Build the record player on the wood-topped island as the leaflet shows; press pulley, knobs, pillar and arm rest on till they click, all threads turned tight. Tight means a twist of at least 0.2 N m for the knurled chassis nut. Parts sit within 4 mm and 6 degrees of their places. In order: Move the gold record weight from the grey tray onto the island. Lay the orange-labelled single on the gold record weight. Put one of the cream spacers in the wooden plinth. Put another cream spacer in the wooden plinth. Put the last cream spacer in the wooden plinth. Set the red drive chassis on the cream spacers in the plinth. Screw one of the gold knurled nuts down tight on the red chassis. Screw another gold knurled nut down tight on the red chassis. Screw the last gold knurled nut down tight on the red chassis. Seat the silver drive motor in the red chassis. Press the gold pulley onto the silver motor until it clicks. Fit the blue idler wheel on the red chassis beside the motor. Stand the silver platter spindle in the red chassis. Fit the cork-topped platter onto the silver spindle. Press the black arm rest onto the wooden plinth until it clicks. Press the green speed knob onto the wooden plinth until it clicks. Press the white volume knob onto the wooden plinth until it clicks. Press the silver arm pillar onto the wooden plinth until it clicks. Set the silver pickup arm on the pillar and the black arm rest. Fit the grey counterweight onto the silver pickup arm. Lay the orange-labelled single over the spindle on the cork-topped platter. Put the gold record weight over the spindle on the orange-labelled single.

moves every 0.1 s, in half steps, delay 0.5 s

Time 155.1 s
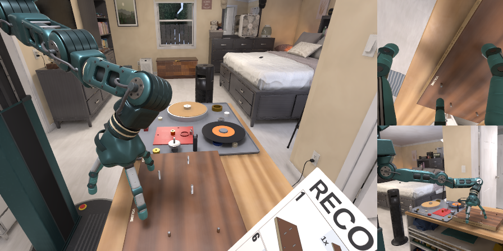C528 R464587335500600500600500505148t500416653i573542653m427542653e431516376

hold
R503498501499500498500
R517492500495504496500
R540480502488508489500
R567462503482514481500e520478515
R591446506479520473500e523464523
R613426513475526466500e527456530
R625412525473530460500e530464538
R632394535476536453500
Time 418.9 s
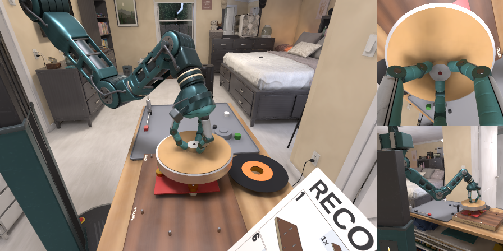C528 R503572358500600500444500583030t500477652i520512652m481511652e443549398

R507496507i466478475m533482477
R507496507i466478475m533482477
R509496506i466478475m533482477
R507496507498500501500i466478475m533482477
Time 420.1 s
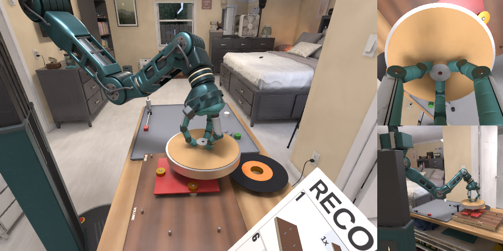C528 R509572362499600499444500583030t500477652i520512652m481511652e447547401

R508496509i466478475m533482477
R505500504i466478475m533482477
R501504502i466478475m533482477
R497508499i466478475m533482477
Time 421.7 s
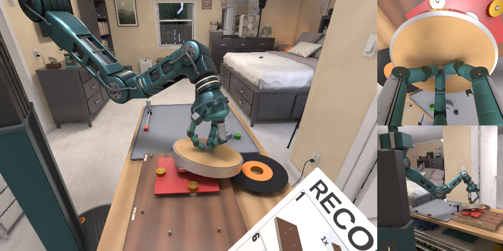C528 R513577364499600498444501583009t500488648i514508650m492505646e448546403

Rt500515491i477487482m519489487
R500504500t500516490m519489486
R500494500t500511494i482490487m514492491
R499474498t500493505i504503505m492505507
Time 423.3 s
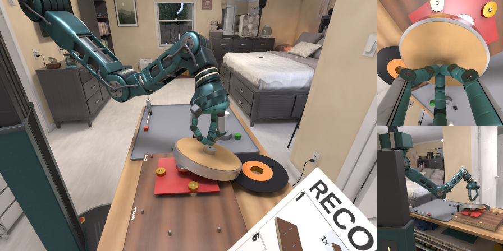C528 R513572364499600499444501583002t500490652i507504653m491505652e449545402

R501500502t500505498m506496497
R506504508494502509500t500498499i500500498m500500498
R510508515486504522500t500485500i513507500m488507500
R516512520482504527500t500478499i521512499m481511499
R516512520480504528500t500480500m481511500
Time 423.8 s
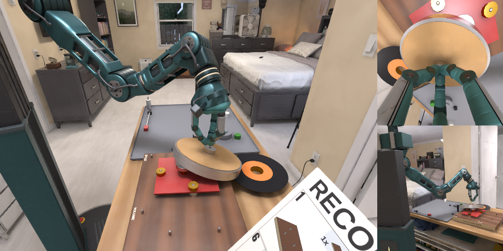C528 R513573364499600499444501583000t500492653i506504654m493504653e449545402

R515512519482502527500m488507500
R513508515484502523500
R507506510490502514500
hold
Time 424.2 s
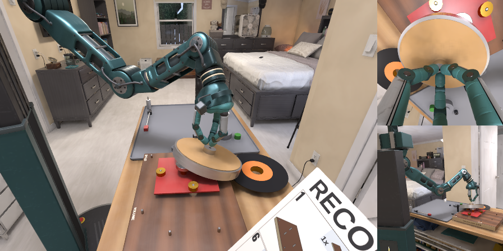C528 R514574366489599493445500584012t500484653i511507653m488507652e452543404

hold
R500498500499500498500
hold
R500500500
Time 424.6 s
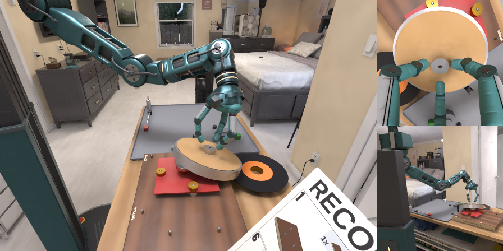C528 R517576369472594482447500585046t500469653i527516652m473516652e460535409

R499502498t500501500i499499500m501500500
R496510498
R495518496
R494522494
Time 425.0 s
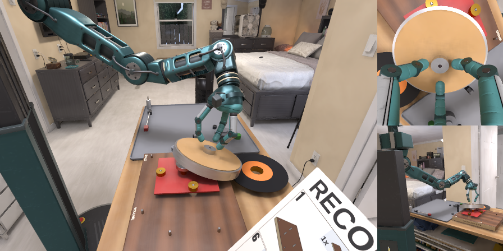C528 R517576369471594481447501585047t500468653i527516652m473516652e461534410

R494522494
R495516496
R496510498
hold
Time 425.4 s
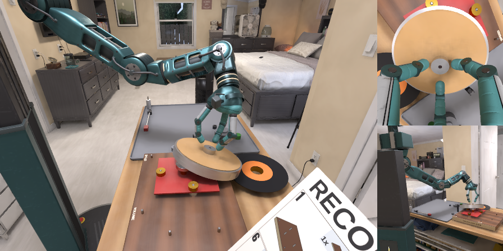C528 R516577369471594481447501585045t500469653i527515652m473516652e460534410

hold
hold
R500500500t500505500i496498500m504498500
R500502500
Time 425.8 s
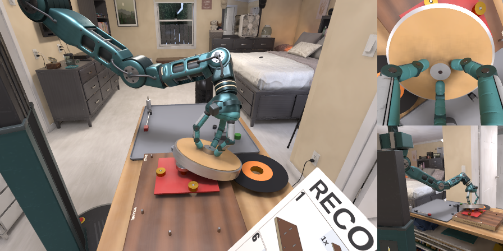C528 R515581368471594481447501585045t500469653i526515652m473515652e459536409

Rt500505500i496498500m504498500
Rt500505500i496498500m504498500
Rt500505500i496497500m504498500
Rt500501500i500500499m501499500
Rt500511495i486492494m513492494
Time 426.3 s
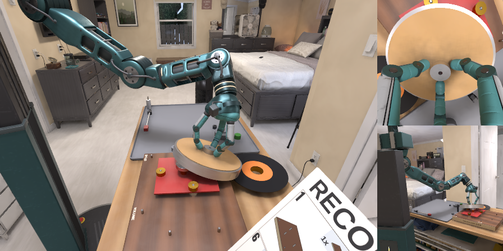C528 R515581368471594481447501585041t500472653i525514652m475514652e459536409

Rt500521489i474485484m526485485
Rt500529484i465480476m534480476
hold
Rt500527485
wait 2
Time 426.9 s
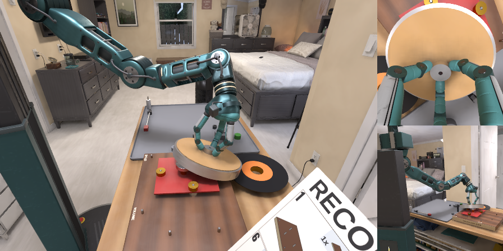C528 R515582368471594481447501585033t500476653i522513652m479512653e459536409

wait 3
R498490501501500497500
R497474499506500494500
R495458496508500487500
R492446496512498482500
R491438497515498480500
R489436495516498477500
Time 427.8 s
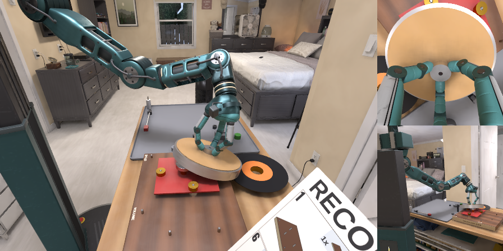C528 R515582368471594481447501585030t500478652i521512652m480512652e458536409

R491444494516498477500
R488458493516496477500
R491470494512498482500
hold
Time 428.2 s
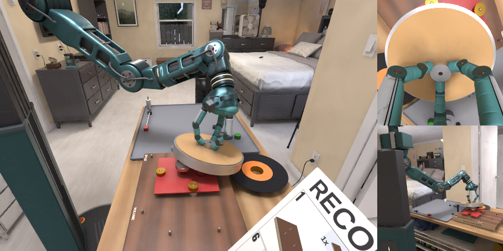C528 R515576368479597486446500584030t500478652i520512652m480512652e456539408

R498494501503500498500
hold
R500494500500500500500
R489490491
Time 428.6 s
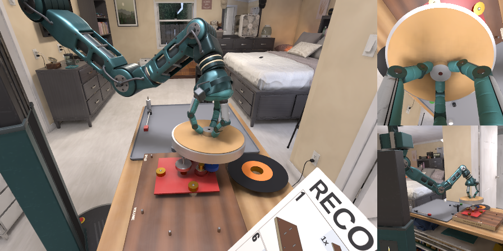C528 R513565367496600497444500583030t500478652i521512652m480512652e453541403

R470484477
R449484460
R435490447
R435506447500498500500
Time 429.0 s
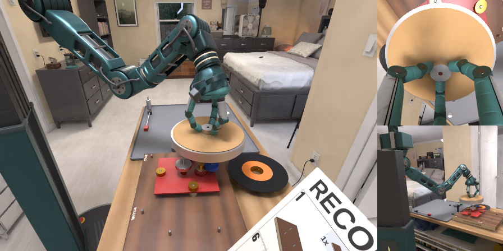C528 R513564366500600501444500583030t500478652i521512652m480512652e451542402

R445522457
R463532474
R482534488
R495528496
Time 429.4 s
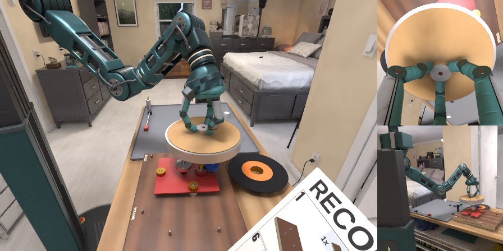C528 R508562362500600500444500583030t500478652i521512652m480512652e449543399

R497516499
R497502499
hold
hold
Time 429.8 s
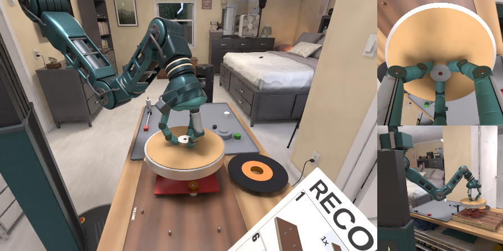C528 R497565354500600500443500582030t500478652i521512652m480512652e441549395

hold
hold
hold
hold
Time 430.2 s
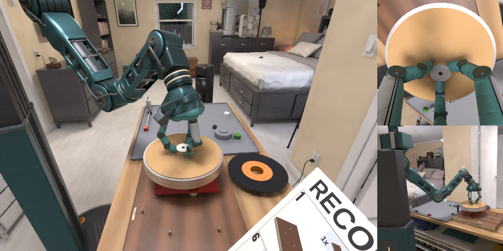C528 R496571353500600500443500582030t500478652i521512652m480512652e439551396

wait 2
R498498501
R498502501
R498506501
R497508499502500499500
R497508499
R498508501
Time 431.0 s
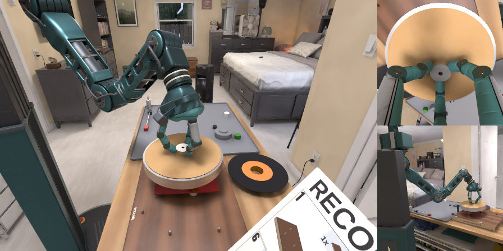C528 R496571353500600500443500582030t500478652i521512652m480512652e439551396

R499506503
R499508503
R500508500
R500508500
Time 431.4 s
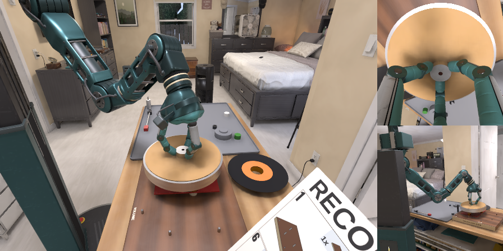C528 R496573352500600501443499582030t500478652i521512652m480512652e439551396

R498506501
R498506501
R498508501
R498506501
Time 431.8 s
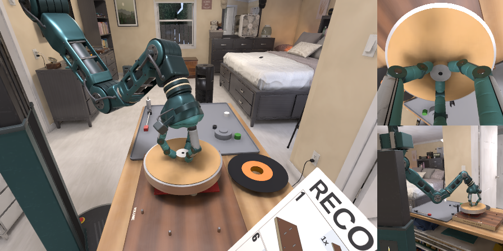C528 R496576353500600501443499582030t500478652i521512652m480512652e438552397

R498502501
hold
hold
R498500501t500518491i477487487m523487486
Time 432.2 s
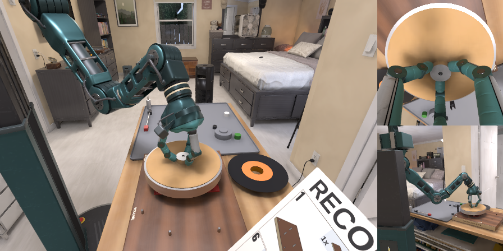C528 R496578353500600501443499582030t500478652i521512652m480512652e437553397

R498500501500502500500t500504499i494497498m506497498
Rt500499500i501500500m499500500
R498500501500498500500t500499500
R500496500t500499500i501501500m499501500
R500494500t500498500i501501500m499501500
R500494500t500494500i505503500m495503500
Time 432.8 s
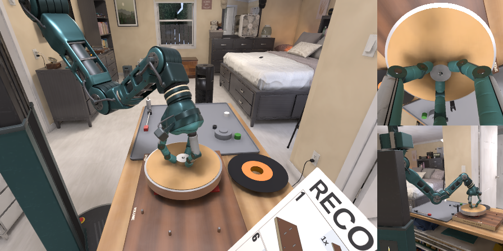C528 R496579353501600501443500582030t500478652i521512652m480512652e436554397

hold
Ri503502500
hold
hold
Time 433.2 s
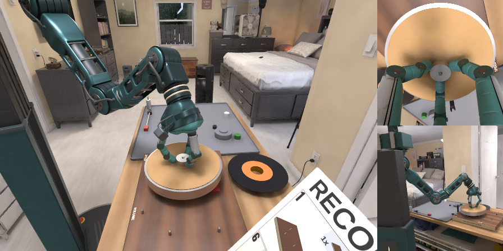C528 R496579353501600501443500582035t500475652i522513652m478513652e436554397

hold
hold
R500500500
hold
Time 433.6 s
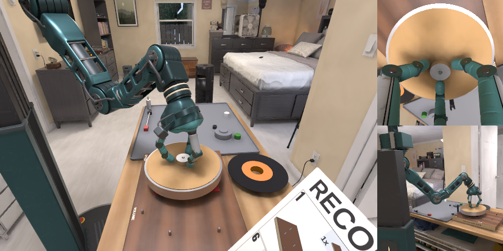C528 R496578353501600501443500582046t500469653i527516652m473516652e437553397

hold
R500496500
R500484500e500482500
R500466500e500464500
R500452500e502452499
R498444501e503452498
R500446500e503452498
R500454500e502454499
R500458500e500456500
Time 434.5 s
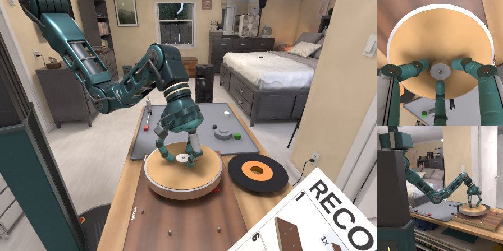C528 R496578353501600501443500582046t500469653i527516652m473516652e437552397

R500462500e498458501
R500476500e497466502
R498492501
hold
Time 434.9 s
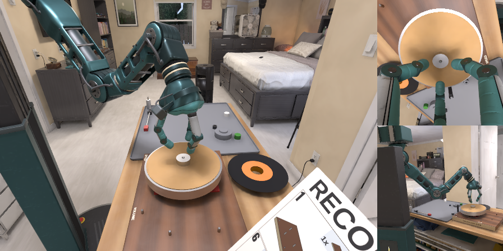C528 R496566352501600501443500582046t500469653i527516652m473516652e437542397

hold
hold
hold
R506508527500492500500
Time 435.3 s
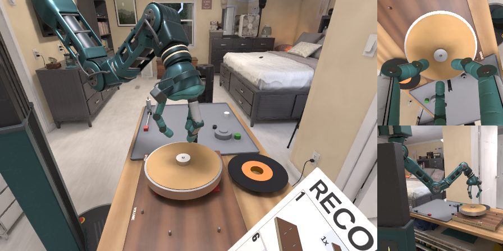C528 R496559352501600501443500582046t500469653i527516652m473516652e437534397

R511520560498482501500
R519534593498470501500
R524542614498462501500
R525552623500460500500
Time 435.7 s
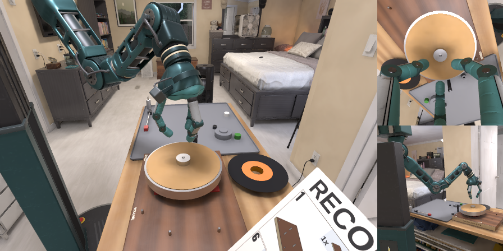C528 R496559353501600501443500582046t500469653i527516652m473516652e437534397

R523558620500460500500
R521558606500464500500
R518556591500468500500
R513550566502478499500
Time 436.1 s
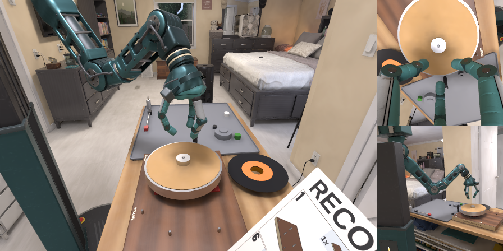C528 R498562363500600500434500575046t500469653i527516652m473516652e435537403

R509542542502486499500
R503524519
hold
hold
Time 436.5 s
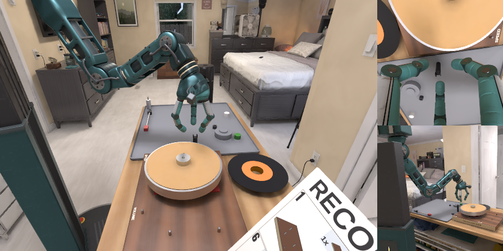C528 R503574387499600499416500554046t500469653i527516652m473516652e430542414

hold
R500500500
hold
R500510500500496500500t500506500i495497500m505497500
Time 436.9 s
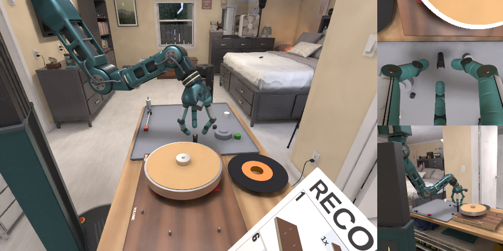C528 R505582397500600499410500544046t500469653i527516652m473516652e428544418

R499526498501490502500t500511500i491495500m510494500
R499540498501490502500t500507498i491495497m509495497
R500546500t500501500i499499500m501499500
R500538500t500502500i497499500m502499500
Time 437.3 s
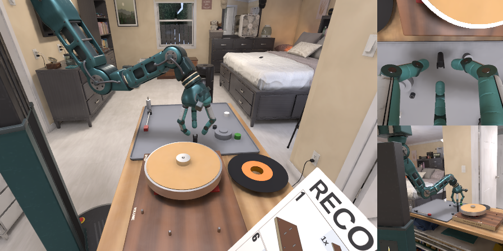C528 R505582397500600500410500544046t500469653i527516652m473516652e428544418

R500522500t500509497i491495496m510494496
R500508500t500501501i500500501m500500501
Rt500502499i497498499m503498499
Rt500509496i488493494m511493494
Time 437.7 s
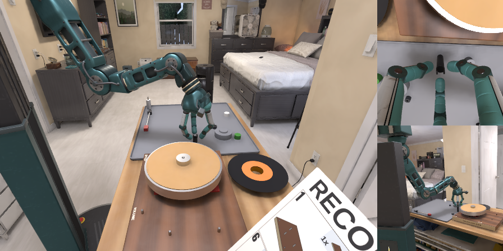C528 R505588397499600500408499539028t500478652i519511651m481511651e427545418

Rt500501500i499499500m502499500
Rt500505498i494496497m507496497
Rt500494503i507504504m494504504
Rt500498501i502501501m498501501
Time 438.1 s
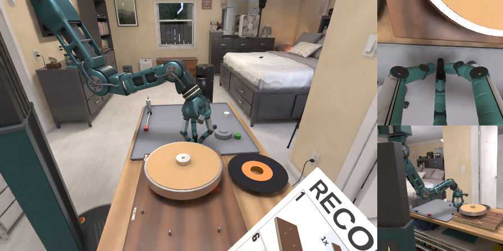C528 R505592397499600500408499539020t500481651i516509651m484509651e426545418

Rt500504499i495497498m505497498
Rt500512495i486492493m514492493
Rt500498501i503502502m498501502
Rt500499501i501501501m499500501
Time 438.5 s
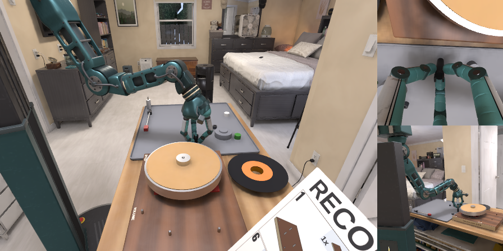C528 R505592397499600500408499539014t500484651i513507650m487507650e426545418

Rt500505498i495497497m506497497
Rt500512495i486492492m514492492
hold
R500494500501500497500t500510495
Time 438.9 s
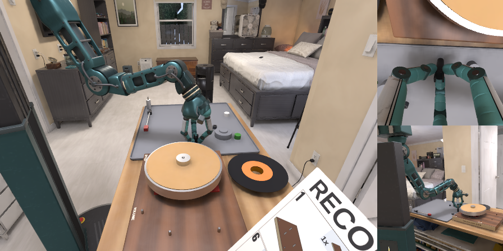C528 R505592397499600500408499539012t500485651i512507650m489507650e426545418

R499474498499500496500
R496450491498504494500
R495428475499514498500
R493414454501526502500
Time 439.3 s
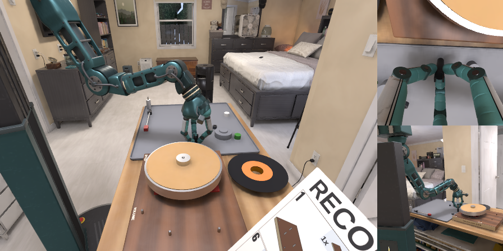C528 R505592397499600500408499539011t500485651i512507650m489506650e426545418

R490406432502538503500
R486408415502548503500
R484420400501556504500
R482434391499560503500
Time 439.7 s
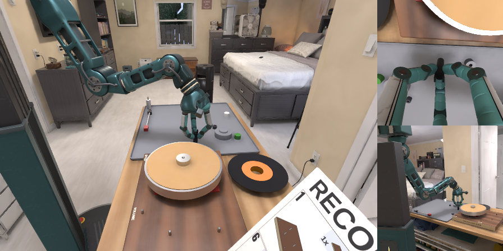C528 R505586396503600499409503541011t500485651i512507650m489506650e425546418

R482446387499562503500
R481450385498564501500
R481450385498564501500
R482452387500564500500
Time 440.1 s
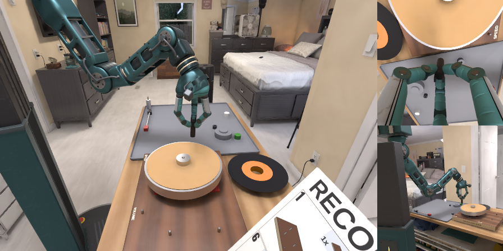C528 R502567381501600500424501565011t500485651i512507650m489506650e432541413

R482452387500564500500
R481452385498564501500
R481450385498564501500
R480452391498562501500
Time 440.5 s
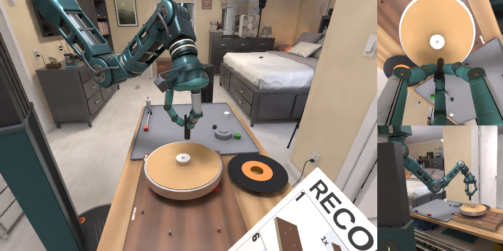C528 R498556358500600500460500592011t500485651i512507650m489506650e440533402

R482456401498556501500
R486464415498546501500
R491472436497536499500
R493482457497524499500
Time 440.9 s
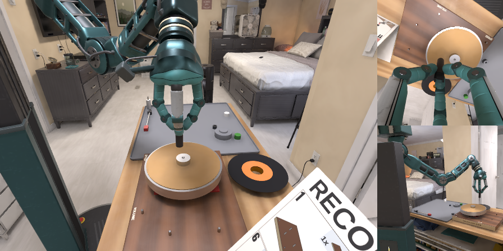C528 R494547337500600501499499600011t500485651i512507650m489506650e446520388

R497490481500512500500
R498496494500504500500
hold
hold
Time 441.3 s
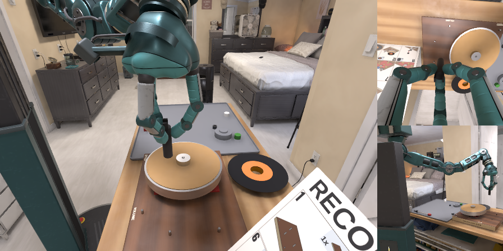C528 R490537315500600501541499591011t500485651i512507650m489506650e450500374

hold
hold
R499504503
R499514503e500516500
